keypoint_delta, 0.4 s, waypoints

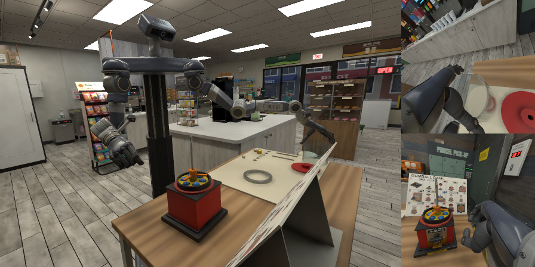R -196 228 561, 64 76 -12, 28 -38 -88, 8, tips 17 31 106, 18 64 108, 7 43 74, -10 40 66, -21 39 59. L 618 300 957, 0 99 -11, -99 1 13, 96, tips 15 32 111, 21 -125 112, 4 -126 112, -13 -126 109, -30 -121 88. Base. Camera 1314, -1 22 98, 100 4 0

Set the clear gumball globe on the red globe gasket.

R500500501498501503501498495t501500500i500501500m500500500r500500500l500500500 L499504501501500499501499499t500498501i500502502m500502502r500502502l501502502 B500500500
